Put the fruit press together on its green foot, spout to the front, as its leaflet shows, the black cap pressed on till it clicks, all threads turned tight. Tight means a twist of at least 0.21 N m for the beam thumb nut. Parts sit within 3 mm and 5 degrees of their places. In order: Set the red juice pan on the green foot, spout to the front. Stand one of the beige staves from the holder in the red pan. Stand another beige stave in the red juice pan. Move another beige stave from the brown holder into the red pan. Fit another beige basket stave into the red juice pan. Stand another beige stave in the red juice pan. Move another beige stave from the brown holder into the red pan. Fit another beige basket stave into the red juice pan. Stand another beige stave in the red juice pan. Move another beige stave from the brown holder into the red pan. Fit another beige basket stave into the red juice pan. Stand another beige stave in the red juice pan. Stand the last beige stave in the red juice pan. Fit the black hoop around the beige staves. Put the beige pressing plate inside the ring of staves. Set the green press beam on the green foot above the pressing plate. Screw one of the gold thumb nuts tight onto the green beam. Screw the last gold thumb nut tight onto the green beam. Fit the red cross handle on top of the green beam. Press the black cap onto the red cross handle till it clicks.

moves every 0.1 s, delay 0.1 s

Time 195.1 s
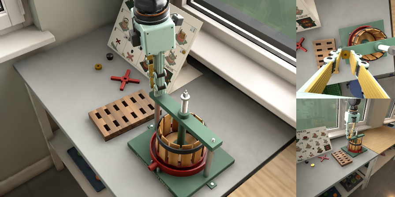C545 R505671435507600501525499403029e446507366

R500500500500538500500
R500500500500538500500
R500500500501539500500
R500500500501539500500
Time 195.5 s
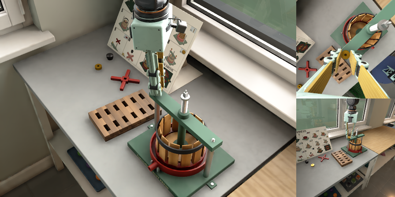C545 R506671435506600498475499403028e446508368

R500500500500540500500
R500500500500541500500
R501500500500542500500
R501500500500543500500
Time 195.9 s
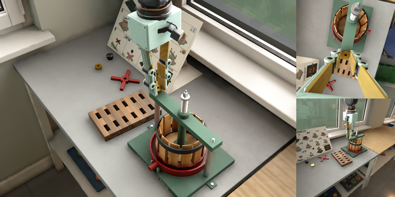C545 R506671436504600494420500440027e447510370

R501500500500543499500
R500500500500543499500
R500499500500544500500
R501498500500542499500
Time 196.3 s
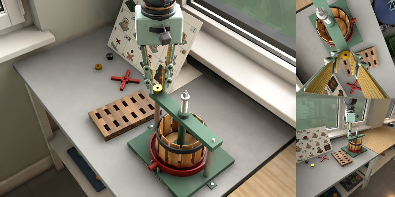C545 R506671436500600493400500501027e449512370

R501498499500528499500
R500498500500511499500
hold
hold
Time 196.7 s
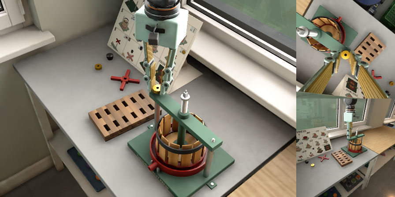C545 R506671436497600494409500542027e450512370

R500499500501483501511
R500500500501467502500
R500501500501460502500
R500501500502460502500
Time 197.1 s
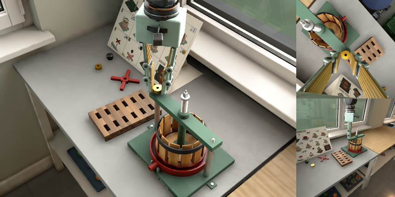C545 R506671436497600494403499526030e450512370

R500501499502461502500
R500500499503461501500
R500501500503461500500
R500500499503461500500
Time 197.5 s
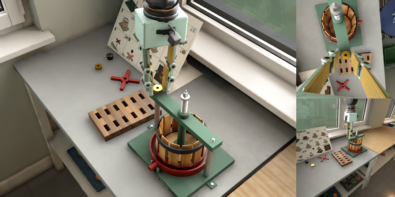C545 R506672435498600496408496460038e450511369

R500500499502461500500
R500500500502462500500
R500499500502462500500
R500500500501461500500
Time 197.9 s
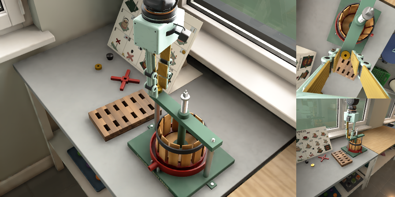C545 R506672435500600498440498420038e449510368

R500500500501460500500
R500500500500459500500
R500500500500460500500
R499500500500460500500
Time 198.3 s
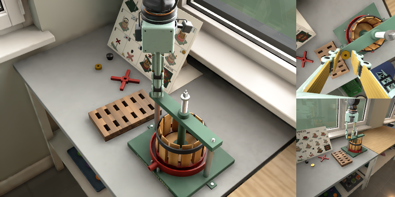C545 R506671435500600500503500400039e449509367

R500500500500460500500
R500500500500460500500
R500500500500460500500
R500500500500459500500
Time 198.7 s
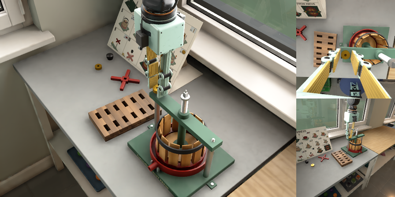C545 R506672435500600500559500419038e449509367

R500500500500459500500
R500500500500460500500
R500500500500460500500
R500500500500460500500
